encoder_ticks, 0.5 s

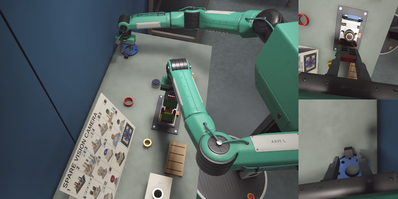R joints 43 53 -38 47 63 -81 98, 606 -677 58, 0 1 -100, 92 -40 0, 42. L joints 87 -5 -98 88 -92 80 -21, 467 -181 225, -1 -3 -100, -91 41 0, 35. Torso joints 801. Base. Camera 724 382 1115, -14 -54 -83, -98 21 3
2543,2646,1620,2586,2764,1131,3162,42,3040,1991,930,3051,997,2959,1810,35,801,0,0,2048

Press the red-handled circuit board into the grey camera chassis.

2543,2646,1620,2586,2765,1131,3162,42,3015,1980,909,3032,974,2936,1807,1,801,0,0,2048
